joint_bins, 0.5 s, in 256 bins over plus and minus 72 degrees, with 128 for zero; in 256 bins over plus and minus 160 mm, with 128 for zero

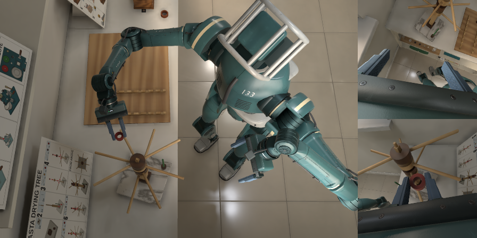R joints 66 48 -46 94 -81 71 -29, 549 -155 359, 30 71 -64, 92 -39 0, 31. L joints 133 75 -82 135 -64 89 -144, 313 218 475, 46 -27 -85, -52 -85 -1, 110. Torso joints 491. Base. Camera 652 295 1614, -24 -26 -94, -76 65 1

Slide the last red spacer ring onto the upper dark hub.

143 100 122 111 128 136 126 1 128 128 128 128 128 128 128 255 128 128 128 128
